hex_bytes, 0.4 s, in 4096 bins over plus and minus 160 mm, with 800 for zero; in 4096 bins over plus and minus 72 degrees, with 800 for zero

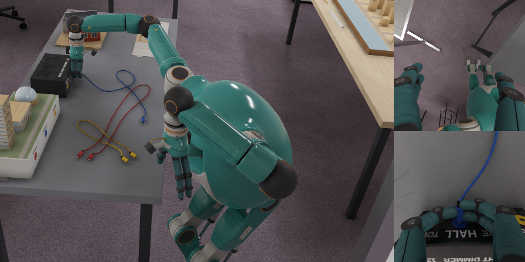R -414 1036 1816, 1 100 1, 0 1 -100, 4, tips 0 -11 128, 12 8 130, -12 11 131. L 14 830 959, 0 100 0, -48 0 88, 126, tips 0 75 145, 12 -74 147, -12 -74 147. Base. Camera 1951, 6 58 82, 100 -10 0

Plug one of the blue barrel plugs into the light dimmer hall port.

7D07FD7F97FC8027D4FFF800800800800800800800800800800800800800800800000800800800800800800800800800800800800
